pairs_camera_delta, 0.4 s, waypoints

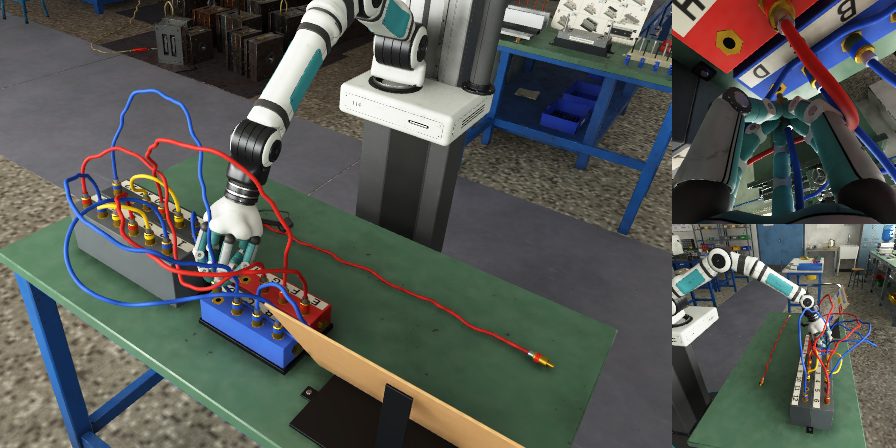R -212 95 1041, -30 92 25, -47 8 -88, 13, tips 0 -16 142, 10 -6 147, 9 10 145, -11 10 146, -10 -6 146. Base. Camera 798, 6 -82 -57

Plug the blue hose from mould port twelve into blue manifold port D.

position x=+0 y=+4 z=+3 rotation rx=+1.4 ry=+0.0 rz=+0.1 grip=-12 thumb thumb_x=+0 thumb_y=+1 thumb_z=+0 index index_x=-15 index_y=+7 index_z=-10 middle middle_x=-9 middle_y=-8 middle_z=-7 ring ring_x=+11 ring_y=-11 ring_z=-8 little little_x=+13 little_y=+7 little_z=-9 | base forward=+0 left=+0 turn_left=+0.0
